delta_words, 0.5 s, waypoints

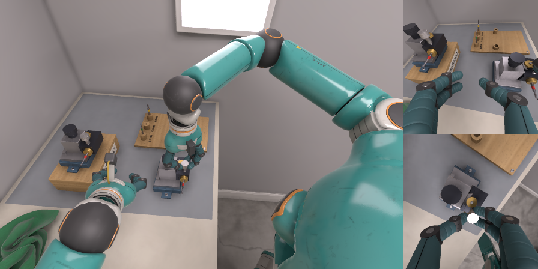R -27 481 340, -1 100 4, 87 -1 49, 8, tips 0 -12 143, 12 13 145, -12 13 145. L -173 466 287, -14 64 75, 99 14 7, 28, tips 0 23 145, 12 -22 146, -12 -22 146. Base. Camera 587, 3 73 68, 100 -4 0

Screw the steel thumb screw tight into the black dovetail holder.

R down 4 away 1 tipnear 1 cw 18 close 8t500519490i500483492m500482492 L right 0 open 1t500500500i500499500m500500500
